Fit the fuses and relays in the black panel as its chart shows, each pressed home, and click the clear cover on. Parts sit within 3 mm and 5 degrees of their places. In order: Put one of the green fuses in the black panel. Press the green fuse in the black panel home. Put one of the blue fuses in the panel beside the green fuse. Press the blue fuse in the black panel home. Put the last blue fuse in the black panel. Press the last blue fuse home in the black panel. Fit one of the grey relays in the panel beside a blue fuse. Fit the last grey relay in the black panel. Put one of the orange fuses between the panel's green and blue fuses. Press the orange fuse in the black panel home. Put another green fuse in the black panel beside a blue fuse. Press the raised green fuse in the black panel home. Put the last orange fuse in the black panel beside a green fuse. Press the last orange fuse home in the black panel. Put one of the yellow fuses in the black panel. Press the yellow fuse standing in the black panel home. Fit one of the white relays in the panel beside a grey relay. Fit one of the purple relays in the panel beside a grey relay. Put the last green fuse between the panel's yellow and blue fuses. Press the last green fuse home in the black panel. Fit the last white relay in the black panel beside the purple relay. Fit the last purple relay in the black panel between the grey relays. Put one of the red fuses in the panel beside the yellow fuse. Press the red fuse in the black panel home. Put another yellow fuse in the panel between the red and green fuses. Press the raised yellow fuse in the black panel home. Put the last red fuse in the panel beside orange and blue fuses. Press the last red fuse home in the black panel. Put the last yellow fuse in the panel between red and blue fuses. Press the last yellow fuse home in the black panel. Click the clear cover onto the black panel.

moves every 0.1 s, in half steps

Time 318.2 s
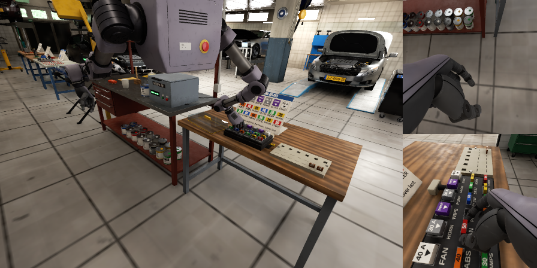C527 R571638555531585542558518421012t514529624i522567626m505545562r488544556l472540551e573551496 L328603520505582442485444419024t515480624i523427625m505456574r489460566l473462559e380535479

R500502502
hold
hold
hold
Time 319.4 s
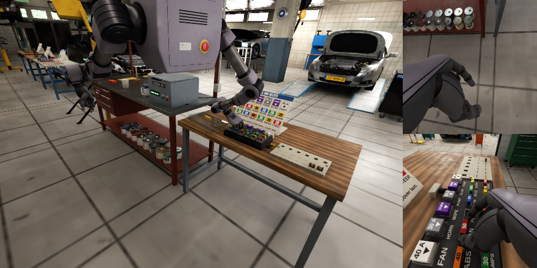C527 R571639555538585536559507420012t515529624i522566625m505545562r488544556l472540551e568557496 L328603520505582442485444419024t515480624i523427625m505456574r489460566l473462559e380535479

R497506505t503522493i498480493
R498504500498500498500t504524491i498477491
Rt505527490i498474490
Rt505528489i498473489
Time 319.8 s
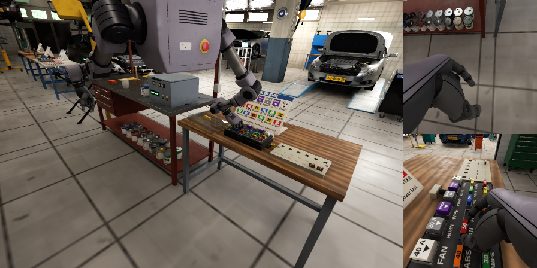C527 R571639555540585534559504420011t514529624i522566625m505545562r488544556l472540551e565559497 L328603520505582442485444419024t515480624i523427625m505456574r489460566l473462559e380535478

R500504500
R500506502t505527489
R502508502
R502510502
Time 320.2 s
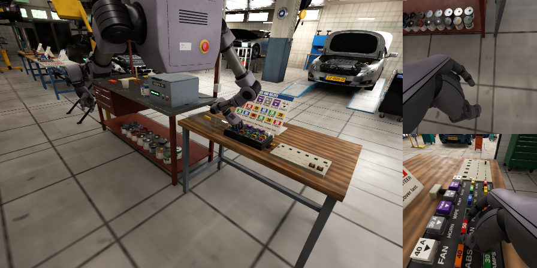C527 R571640556540585534559504420011t514530623i522566625m505545562r488544556l472540551e565559497 L328603520505582442485444419024t515480624i523427625m505456574r489460566l473462559e380535479

R500510500t505526490i498474489
hold
hold
hold
R500504500t502513496i499486496
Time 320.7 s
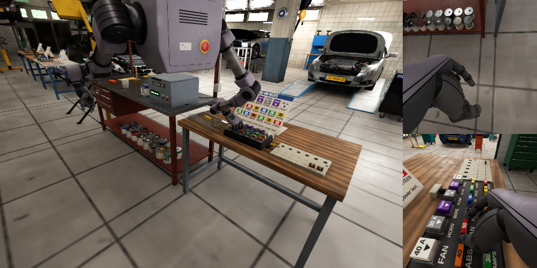C527 R571640556540585534559504420011t514530623i522566625m505545562r488544556l472540551e564559497 L329603520505582442485444419024t515480624i523427625m505456574r489460566l473462559e380535479

Rt500499500i500499500
R500500500i500501500
R500494500
R500478500t501500500
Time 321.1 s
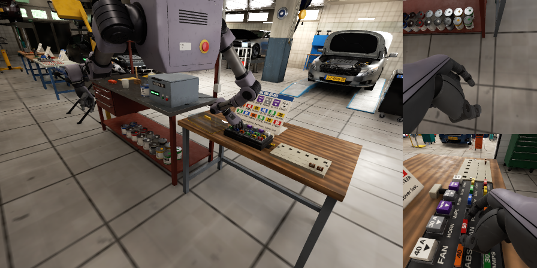C527 R571640556540585534559504420014t514527624i522569626m505545562r488544556l472540551e565559497 L328603520505582442485444419024t515480624i523427625m505456574r489460566l473462559e380535479

R500466500t500499500i500501500
R500474500t500497500i500503500
Rt500495500i500503500m500499504r500498503l500499503
Ri500501500m500498507r500497506l501498505
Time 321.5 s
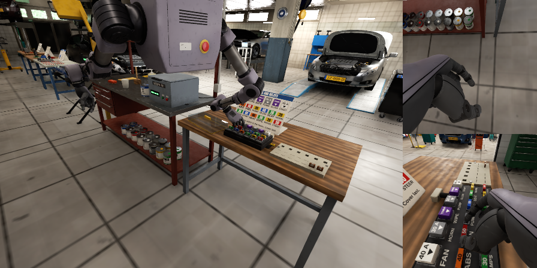C527 R571635555540585534559504420018t514525624i523571626m505544563r488543556l472540551e569556498 L328603520505582442485444419024t515480624i523427625m505456574r489460566l473462559e380535479

Rt501498501m500498507r500497506l501498506
Rm500500506r500499506l500499505
Rm500501505r500500505
R502500500l500500502
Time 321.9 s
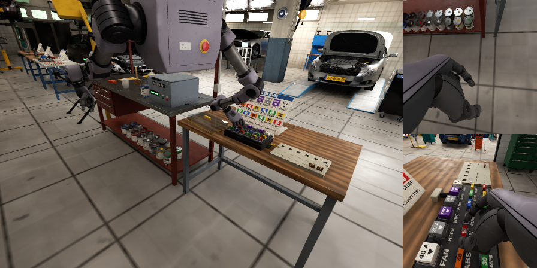C527 R571635556540585534559504420019t515523624i523571626m505543572r489540564l473538558e569556498 L328603520505582442485444419024t515480624i523427625m505456574r489460566l473462559e380535479

R502500502
R502500502t500499500m500500501
Rl500500501
hold
hold
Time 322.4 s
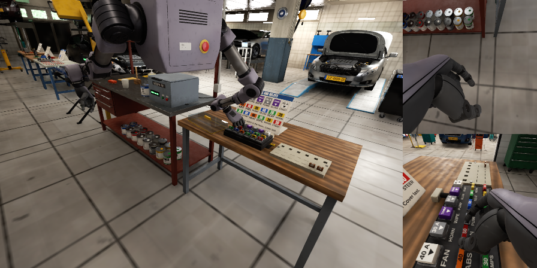C527 R571635556540585534559504420020t515522624i523571626m505543574r489540566l473538560e569556498 L328603520505582442485444419024t515480624i523427625m505456574r489460566l473462559e380535479

R500500500498502502500t500504500i500496500
R500498500497504507500t500508500i499493500
R502498502496506509500t500510500i499490500
R504498501494506509500t500511500i499490500
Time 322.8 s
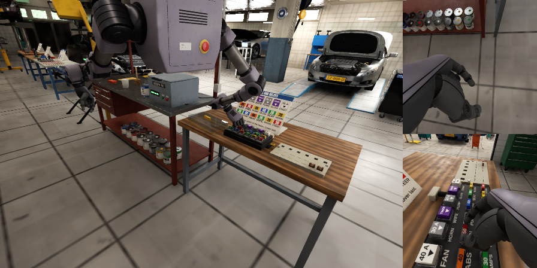C527 R571635556537588531557505418007t515530625i522562626m505543574r489540566l473538560e571553501 L328603520505582442485444419024t515480624i523427625m505456574r489460566l473462559e380535478

R502498502494506509500t500506498i499493498m500500499l500500499
R503498504494508511500t500499500i500499500m500500501l500499500
R503498504494508511500t500501500i500499500m500500501
R502498502494506511500t500503499i500496499m500500499
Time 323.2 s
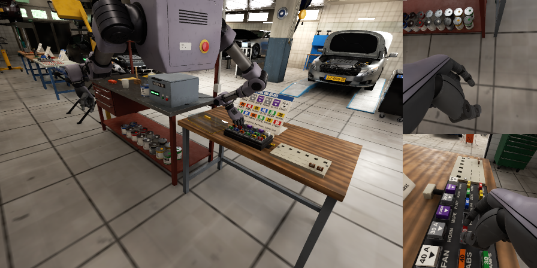C527 R572634556531592525552506415002t515534624i521558625m505543575r489541566l473537560e575548506 L328603520505582442485444419024t515480624i523427625m505456574r489460566l473462559e380535479

R500500500494506509500t502516495i499484494m500500497r500500498l500500498
R500500500495506507500t500501500i500500501m500500499r500499500l500501500
R500506502497502505500t500501500i500499500l500501500
R502512500t500498501i500502501m500500498r500500498l500501498
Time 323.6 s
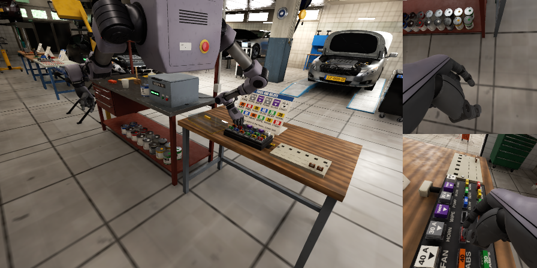C527 R572635556527594521549505413000t515539623i521553624m505543573r489540566l473538559e577545509 L328603520505582442485444419024t515480624i523427625m505456574r489460566l473462559e380535479

R500514498t499497501i500503501m500500501r500500501l500500501
R500516498t499497502l500500501
R500518498t499497502i500505502r500500502
R500518498t499496502i501506502
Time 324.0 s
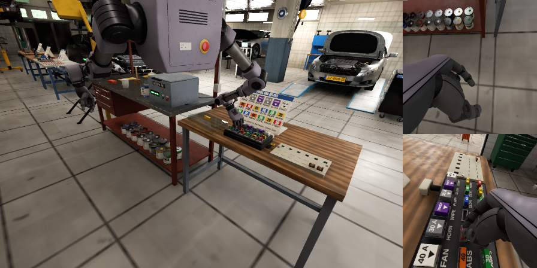C527 R572637556527594522549506413000t516540623i521554625m505543574r489540566l473538560e576547508 L329603520505582442485444419024t515480624i523427625m505456574r489460566l473462559e380535479

Ri501506502
R499514496t498493502
Rt498491502i501505501
Rt497490502i500506501
R501512496t497488502i501507501
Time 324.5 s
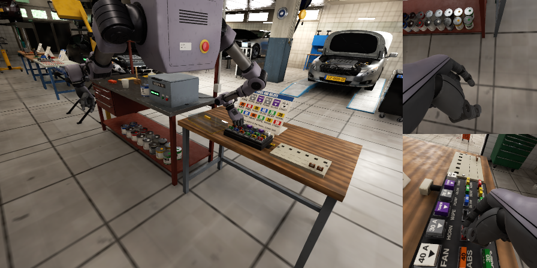C527 R572637556528594522550506413000t516541623i521555625m505543574r489540566l473538560e575548508 L329603520505582443485444419024t515480624i523427625m505456574r489460566l473462559e380535479

R499506496t497484502i501511501
R500496498t497479502i502515501
R498480500t497476501i502517501
R498466502504504499500t500488500i501509500
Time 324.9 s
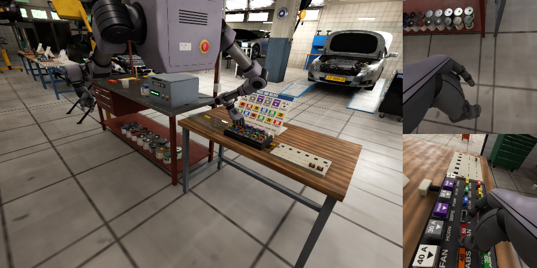C527 R571635556527594522549506413021t514521625i523571626m505543574r489540566l473538560e577545510 L328603520505582442485444419024t515480624i523427625m505456574r489460566l473462559e380535478

R482470503520520496500t501498500i500503500
R462482505537536493500t502503500
R448490506548548493500i500499500
R447494508550552495500
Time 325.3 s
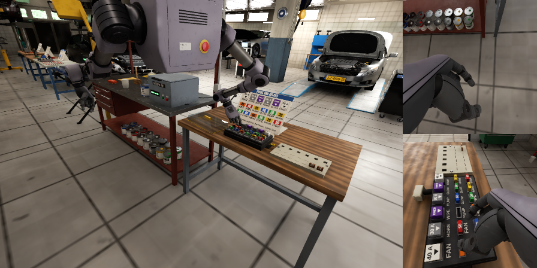C527 R565630558538585536528526408024t515519625i523574626m505543574r489540566l473538560e579543509 L328603520505582442485444419024t515480624i523427625m505456574r489460566l473462559e380535479

R447496512550554497500
R445498512551556498500
R446498514551558502500
R446498514548558505500
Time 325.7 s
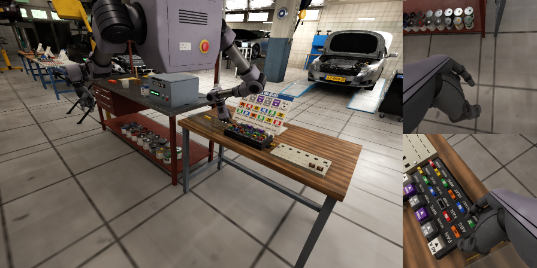C527 R554628561557568545490560421024t515519625i523573626m505543574r489540566l473538560e572552503 L328603520505582442485444419024t515480624i523427625m505456574r489460566l473462559e380535479

R446498514546560507500
R446498516544560508500
R448498516545562512500
R450498516543560514500
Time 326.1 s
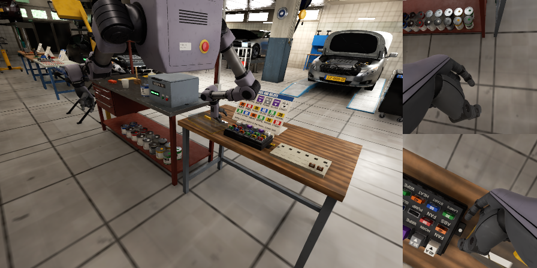C527 R542627564573558536456580459024t515519625i523573626m505543574r489540566l473538560e564560500 L328603520505582442485444419024t515480624i523427625m505456574r489460566l473462559e380535478

R448496518542562516500
R446496518541562521500
R450496518537560523500
R450498518537560525500
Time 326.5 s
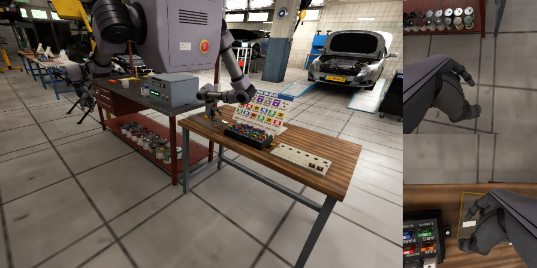C527 R531627567577561518437577510024t515519625i523573626m505543574r489540566l473538560e558564498 L328603520505582442485444419024t515480624i523427625m505456574r489460566l473462559e380535479

R450498518536560528500
R450496518535562532500
R452496517533560534500
R454496517531558537500
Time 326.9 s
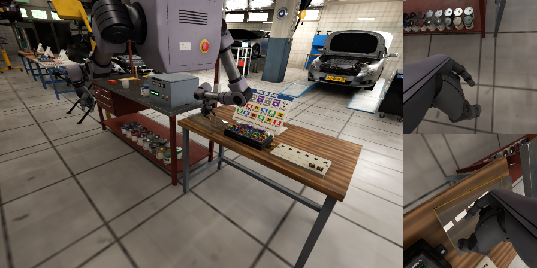C527 R520626571566575502437554557024t515519625i523573626m505543574r489540566l473538560e553567495 L328603520505582442485444419024t515480624i523427625m505456574r489460566l473462559e380535479

R452498515530560539500
R454500515528558541500
R454500515527558544500
R458500514525556546500
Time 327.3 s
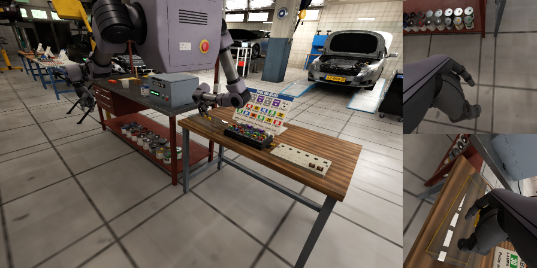C527 R509627574539592496459521589024t515519625i523573626m505543574r489540566l473538560e550568491 L328603520505582442485444419024t515480624i523427625m505456574r489460566l473462559e380535479

R458502514524554548500
R458506512522550549500
R467510508516538540500
R476510505512528528500
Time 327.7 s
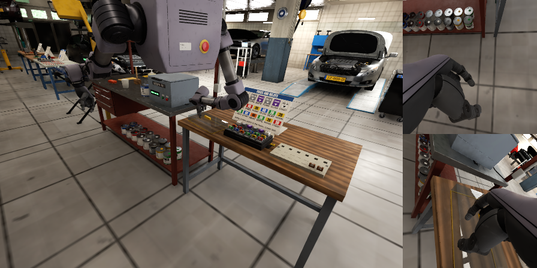C527 R499628577505600503491498600024t515519625i523573626m505543574r489540566l473538560e547570486 L328603520505582442485444419024t515480624i523427625m505456574r489460566l473462559e380535479

R488506502505514515500
R496502501501504506500
hold
hold
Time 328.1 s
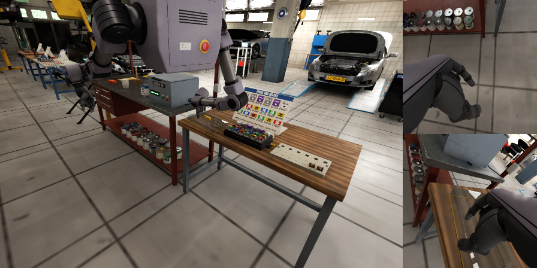C527 R497629577498600505498495600024t515519625i523573626m505543574r489540566l473538560e546570485 L328603520505582442485444419024t515480624i523427625m505456574r489460566l473462559e380535479

B499499499
B495496493
B488491481
B480484467
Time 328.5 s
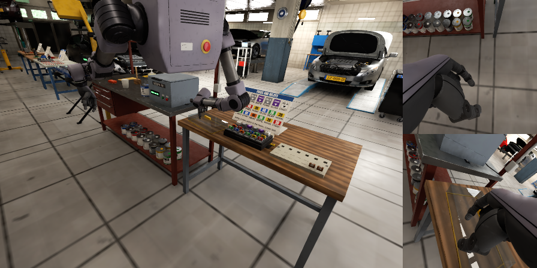C527 R503629576498600505501495600024t515519625i523573626m505543574r489540566l473538560e550570483 L333602523503582442483444419024t515480624i523427625m505456574r489460566l473462559e383535480

B471478454
B464473444
B459470436
B455468431
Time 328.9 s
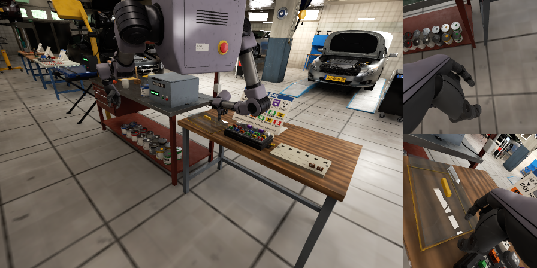C527 R542629566499600505517495598024t515519625i523573626m505543574r489540566l473538560e572570466 L365603541494582442470444423024t515480624i523427625m505456574r489460566l473462559e408535491

B453466428
B454467428
B454468429
B458470435
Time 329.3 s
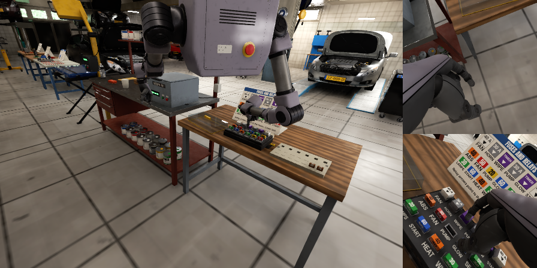C527 R590629542500600505538495592024t515519625i523573626m505543574r489540566l473538560e598570437 L413603557481582445454444432024t515480624i523427625m505456574r489460566l473462559e443535498

B465474445
B471478454
B479484466
B487490479
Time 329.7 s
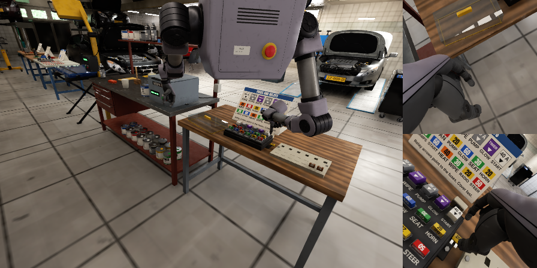C527 R619629520501600505551495586024t515519625i523573626m505543574r489540566l473538560e611570416 L445603560474581448444443439024t515480624i523427625m505456574r489460566l473462559e466535499

hold
hold
hold
hold
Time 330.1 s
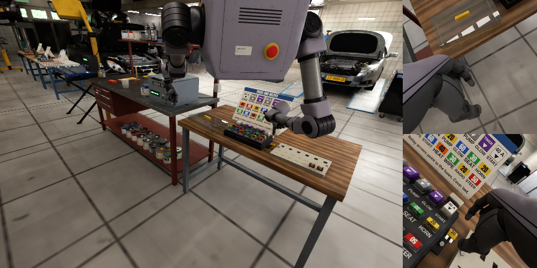C527 R620629518501600505552495585024t515519625i523573626m505543574r489540566l473538560e611570414 L447603561473582449444444440024t515480624i523427625m505456574r489460566l473462559e468535498

hold
hold
R500502500t500501500i500499500
R502512498500494500500t500505500i500495500
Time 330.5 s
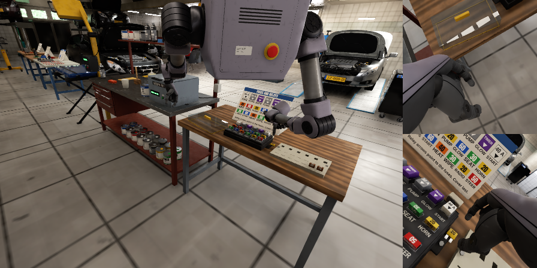C527 R620629518501600505552495585023t515520625i523573626m505543574r489540566l473538560e612570414 L447603561473582449444444440024t515480624i523427625m505456574r489460566l473462559e468535498

R502524498500486500500t500506500i500494500
R504534497500480500500t500506500i500494500
R504540497500476500500t500506500i500494500
R506542497500476500500t500506500i500494500
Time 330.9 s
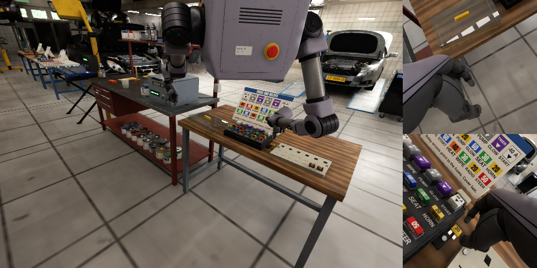C527 R621637517501600505538495593011t515527625i522565626m505543574r489540566l473538560e614569414 L448603561473582449444444440024t515480624i523427625m505456574r489460566l473462559e468535498

R504542497502478502500t499506500i499494500
R502544498502486502500t499505500i499494500
R500544498t500506500i500494500
R498542500t501502499i500497499
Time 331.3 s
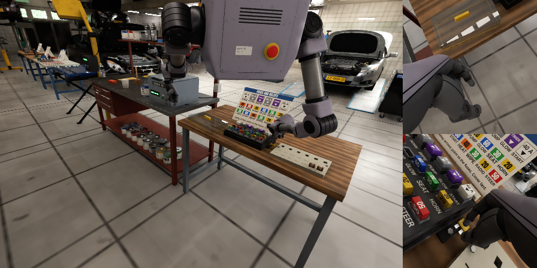C527 R621647517500600505530495595001t515534625i521557626m505543574r489540566l473538560e614570415 L448603561473582449444444440024t515480624i523427625m505456574r489460566l473462559e468535498

R500534502500500500500t501509497i499491497m500500499r500500499l500500499
R500526500t500503500i500499500m500500501r500500499l500499500
R500520500r500501500
R503512504m500500501r500500501
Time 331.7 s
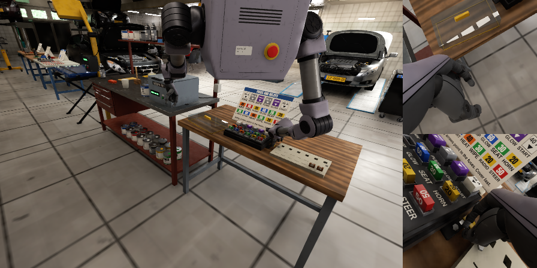C527 R621653517500600505530495595000t515538625i521555626m505543575r489540566l473537560e612571418 L447603561473582449444444440024t515480624i523427625m505456574r489460566l473462559e468535498

R508504509t500499500
R512500512
R515500513
R515502513
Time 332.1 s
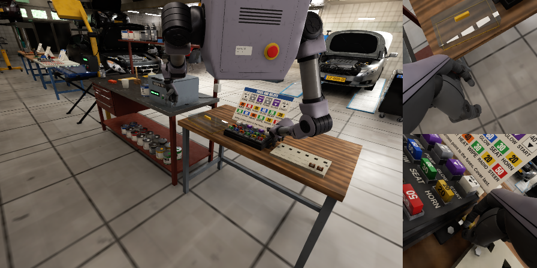C527 R624653520500600505530495595000t515537624i521556626m505543575r489540567l473537560e613571420 L448603561473582449444444440024t515480624i523427625m505456574r489460566l473462559e468535498

R513504514
R515502513
R516502511
R510500508
